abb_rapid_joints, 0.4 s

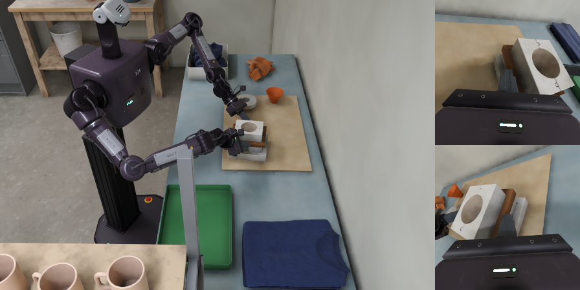R joints 47 9 -59 79 -40 -24 -99, 560 192 104, 35 73 -58, 64 -64 -42, 0. L joints 7 96 -44 123 2 -19 -74, 503 340 104, 79 -16 -59, 0 -96 27, 0. Torso joints 766. Base. Camera 1095 -1023 1232, -37 66 -65, 88 48 -1
T_ROB_R: MoveAbsJ [47.3,8.8,-58.6,78.6,-40.3,-23.8,-99.1], vmax, fine, tool0;
T_ROB_R: g_MoveTo 0.0;
T_ROB_L: MoveAbsJ [6.6,95.9,-44.2,122.6,2.0,-19.3,-74.4], vmax, fine, tool0;
T_ROB_L: g_MoveTo 0.0;
Set_torso [766.2];
Set_base [0.0,0.0,0.0];

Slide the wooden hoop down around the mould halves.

T_ROB_R: MoveAbsJ [47.4,11.8,-57.4,81.7,-42.0,-23.3,-98.2], vmax, fine, tool0;
T_ROB_R: g_MoveTo 0.2;
T_ROB_L: MoveAbsJ [5.7,104.1,-48.7,124.8,8.3,-21.6,-69.4], vmax, fine, tool0;
T_ROB_L: g_MoveTo 0.5;
